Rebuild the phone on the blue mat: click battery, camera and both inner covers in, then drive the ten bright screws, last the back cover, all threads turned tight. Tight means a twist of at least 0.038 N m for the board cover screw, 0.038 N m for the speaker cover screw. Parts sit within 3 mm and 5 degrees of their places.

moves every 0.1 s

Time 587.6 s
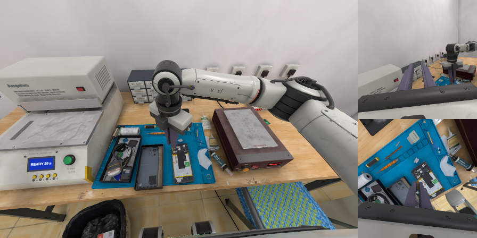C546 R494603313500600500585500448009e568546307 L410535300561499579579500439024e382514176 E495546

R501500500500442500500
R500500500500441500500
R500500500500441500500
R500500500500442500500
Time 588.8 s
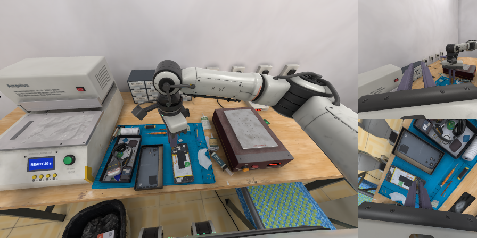C546 R495603313500600500458500591009e569544307 L410535300561499579579500439024e382514176 E495546

R499500500500441500500
R499500500500442500500
R500500500500442500500
R500500500500442500500
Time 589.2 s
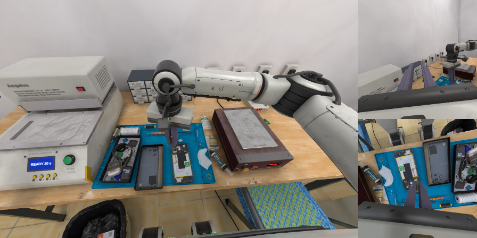C546 R494603313500600500401500513009e569543307 L410535300561499579579500439024e382514176 E495546

R499500500500441500500
R499500500500445500500
R500502500500466500500
R501503500500493500500
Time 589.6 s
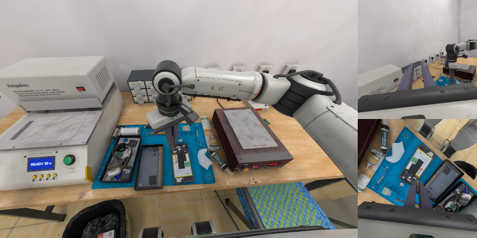C546 R494603313500600500418500443009e569543307 L410535300561499579579500439024e382514176 E495546

R501503500500523500500
R501502500500547500500
R501502500500557499500
R501502500500559499500
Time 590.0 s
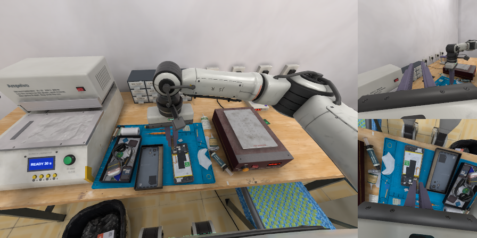C546 R494604313500600500400500496009e569543307 L410535300561499579579500439024e382514176 E495546

R501502499500560500500
R501502499500560501500
R501502500500560500500
R500502500499560500500
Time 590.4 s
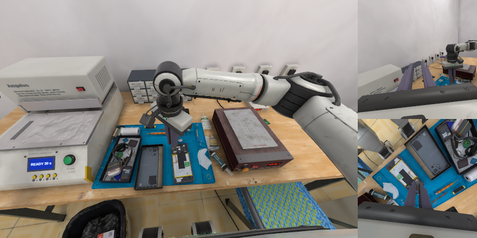C546 R495604313500600500434500575009e569544307 L410535300561499579579500439024e382514176 E495546

R500502499500559500500
R501502499500559500500
R501502499500560500500
R501502500500560500500
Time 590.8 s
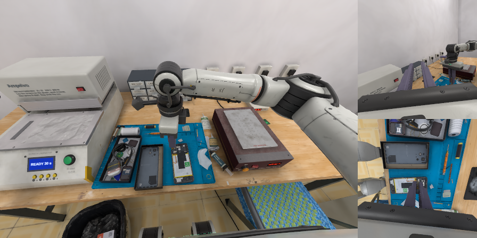C546 R495604313500600500517500599009e569545307 L410535300561499579579500439024e382514176 E495546

R500502500500560500500
R500502500500560500500
R500502499500560500500
R500502499500559500500
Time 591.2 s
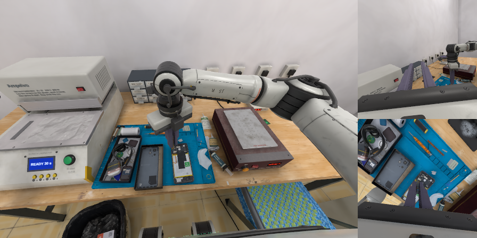C546 R495604313500600500587500549009e569546307 L410535300561499579579500439024e382514176 E495546

R500502499499559500500
R500502500499560500500
R500502500500560500500
R499502500500560500500
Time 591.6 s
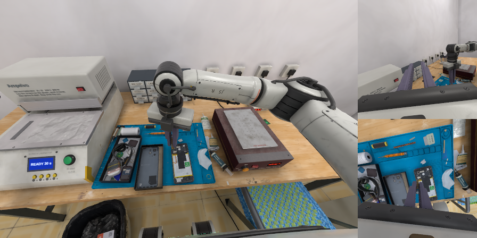C546 R495604313499600500596501474009e569547307 L410535300561499579579500439024e382514176 E495546

R499502500499560500500
R500502500499556500500
R500502500500535499500
R500502500500513499500
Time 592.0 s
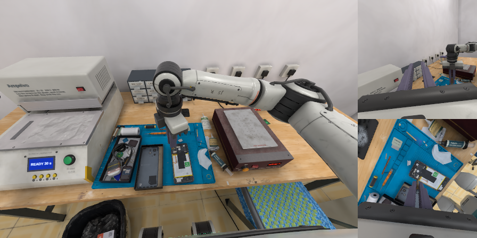C546 R494604313500600500544500410009e568548307 L410535300561499579579500439024e382514176 E495546

hold
hold
R501500499500493500500
R502497499500484500500
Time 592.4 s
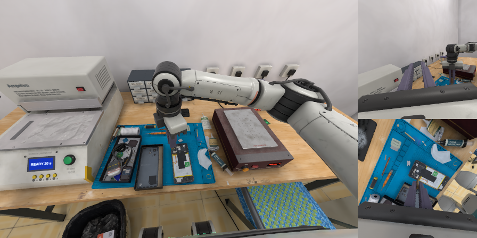C546 R494604313500600500547500411009e568548307 L410535300561499579579500439024e382514176 E495546

R505491499500476500500
R509486497500468500500e510484500
R514490495500458500500e515484499
R517497495500451500500
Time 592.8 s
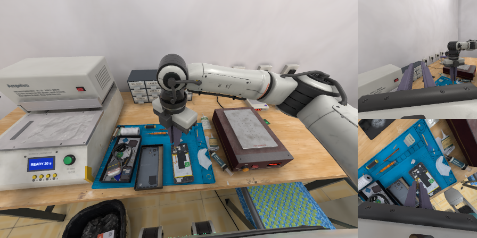C546 R498599311500600501583500444009e573543307 L410535300561499579579500439024e382514176 E495546

R518500495499447500500
R518500494499446500500
R518500494500446500500
R518500494500446500500
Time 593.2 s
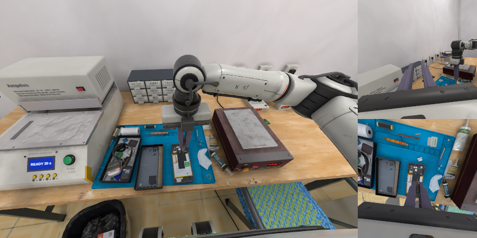C546 R506599309499600500598501522009e581543305 L410535300561499579579500439024e382514176 E495546

R518500495500446499500
R518501495500446499500
R518501494500446500500
R517500495500447500500
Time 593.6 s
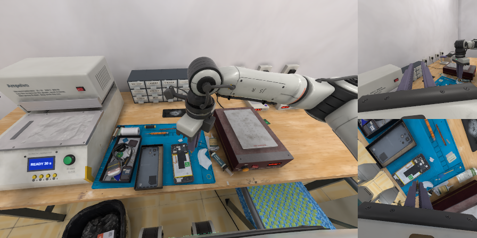C546 R514599306500600500550500586009e588544303 L410535300561499579579500439024e382514176 E495546

R514502496500456500500
R511505497499467500500
R506507498500482499500
R502507500500494499500
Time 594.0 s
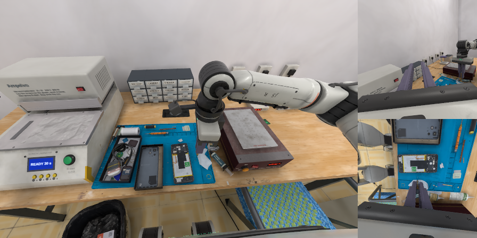C546 R519601305500600500503500600009e593545301 L410535300561499579579500439024e382514176 E495546

R500504500
hold
hold
R496504500
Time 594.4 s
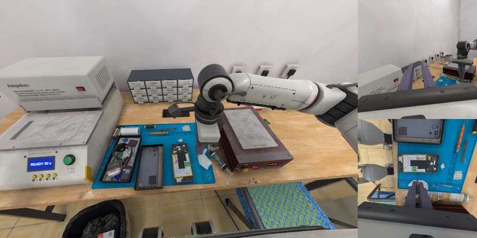C546 R519602305500600500501500600009e593546301 L410535300561499579579500439024e382514176 E495546

R494507500
R496506500
R499503500
R500502500
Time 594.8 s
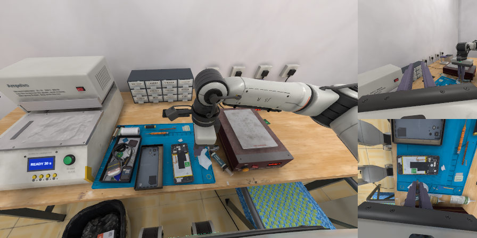C546 R517605305501600500501500600009e591547302 L410535300561499579579500439024e382514176 E495546

hold
hold
hold
R500496500
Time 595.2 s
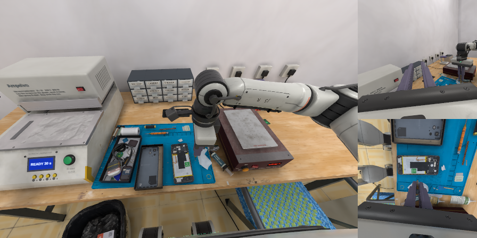C546 R517605305500600500501500600009e592547301 L410535300561499579579500439024e382514176 E495546

R500493500
R500493500
R500495500
hold
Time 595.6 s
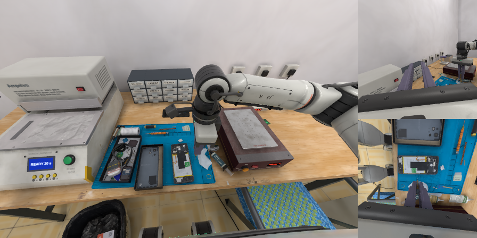C546 R517602305500600500501500600009e591546302 L410535300561499579579500439024e382514176 E495546

R500499500
hold
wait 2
R499495496500484500500
R498491491500468500500
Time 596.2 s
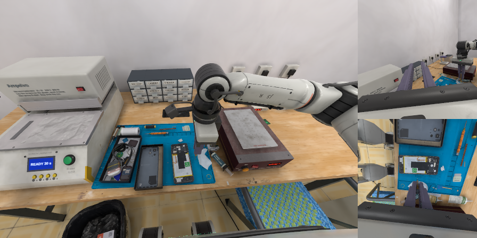C546 R517602305501600500498500600009e591545302 L410535300561499579579500439024e382514176 E495546

R498493488500458500500
R497497488500452500500
R496500488500450500500
R496500487499449500500e496498502
